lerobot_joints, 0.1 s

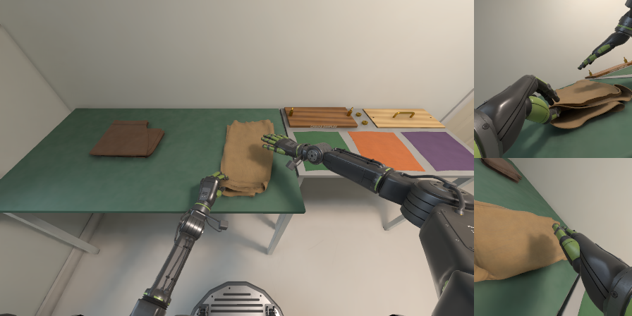R joints 61 38 -83 68 84 -16 -12, 636 -172 816, 25 18 -95, 79 54 31, 30, tips 56 104 75, 27 144 97, 4 153 102, -18 145 97, -40 122 85. L joints -3 2 -16 87 -24 7 40, 520 49 800, 70 -42 -58, -64 0 -77, 9, tips 15 -34 124, 24 -58 125, 6 -58 125, -9 -40 66, -21 -39 60. Torso joints 442. Base. Head 0 48. Camera 101 -1 1409, 67 0 -75, 0 -100 0
{"right_j1.pos": 60.6, "right_j2.pos": 38.4, "right_j3.pos": -83.4, "right_j4.pos": 67.9, "right_j5.pos": 83.6, "right_j6.pos": -16.0, "right_j7.pos": -12.1, "right_grip.pos": 31, "right_thumb_x.pos": 55.6, "right_thumb_y.pos": 103.9, "right_thumb_z.pos": 74.5, "right_index_x.pos": 26.8, "right_index_y.pos": 143.7, "right_index_z.pos": 97.1, "right_middle_x.pos": 3.9, "right_middle_y.pos": 153.2, "right_middle_z.pos": 101.9, "right_ring_x.pos": -17.6, "right_ring_y.pos": 144.9, "right_ring_z.pos": 97.3, "right_little_x.pos": -40.3, "right_little_y.pos": 122.4, "right_little_z.pos": 84.8, "left_j1.pos": -3.1, "left_j2.pos": 1.8, "left_j3.pos": -16.2, "left_j4.pos": 86.9, "left_j5.pos": -23.9, "left_j6.pos": 7.5, "left_j7.pos": 40.1, "left_grip.pos": 10, "left_thumb_x.pos": 14.9, "left_thumb_y.pos": -33.8, "left_thumb_z.pos": 124.3, "left_index_x.pos": 23.5, "left_index_y.pos": -57.8, "left_index_z.pos": 125.4, "left_middle_x.pos": 5.9, "left_middle_y.pos": -58.2, "left_middle_z.pos": 124.9, "left_ring_x.pos": -9.5, "left_ring_y.pos": -40.0, "left_ring_z.pos": 65.8, "left_little_x.pos": -21.2, "left_little_y.pos": -38.9, "left_little_z.pos": 59.7, "t1.pos": 441.7, "forward.pos": 0.0, "left.pos": 0.0, "turn_left.pos": 0.0, "pan.pos": -0.1, "tilt.pos": 48.1}

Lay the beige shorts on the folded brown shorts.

{"right_j1.pos": 60.6, "right_j2.pos": 38.4, "right_j3.pos": -83.4, "right_j4.pos": 68.0, "right_j5.pos": 83.5, "right_j6.pos": -16.0, "right_j7.pos": -12.1, "right_grip.pos": 31, "right_thumb_x.pos": 55.1, "right_thumb_y.pos": 103.6, "right_thumb_z.pos": 74.1, "right_index_x.pos": 26.8, "right_index_y.pos": 143.7, "right_index_z.pos": 97.1, "right_middle_x.pos": 3.9, "right_middle_y.pos": 152.9, "right_middle_z.pos": 102.7, "right_ring_x.pos": -17.7, "right_ring_y.pos": 145.2, "right_ring_z.pos": 97.3, "right_little_x.pos": -40.3, "right_little_y.pos": 122.5, "right_little_z.pos": 84.8, "left_j1.pos": -3.1, "left_j2.pos": 1.8, "left_j3.pos": -16.2, "left_j4.pos": 86.9, "left_j5.pos": -23.9, "left_j6.pos": 7.5, "left_j7.pos": 40.1, "left_grip.pos": 2, "left_thumb_x.pos": 14.9, "left_thumb_y.pos": -37.8, "left_thumb_z.pos": 124.3, "left_index_x.pos": 23.5, "left_index_y.pos": -52.8, "left_index_z.pos": 125.4, "left_middle_x.pos": 5.9, "left_middle_y.pos": -54.2, "left_middle_z.pos": 124.9, "left_ring_x.pos": -9.5, "left_ring_y.pos": -40.0, "left_ring_z.pos": 65.8, "left_little_x.pos": -20.3, "left_little_y.pos": -38.6, "left_little_z.pos": 60.2, "t1.pos": 441.7, "forward.pos": -0.1, "left.pos": 0.0, "turn_left.pos": 0.0, "pan.pos": 0.0, "tilt.pos": 48.1}
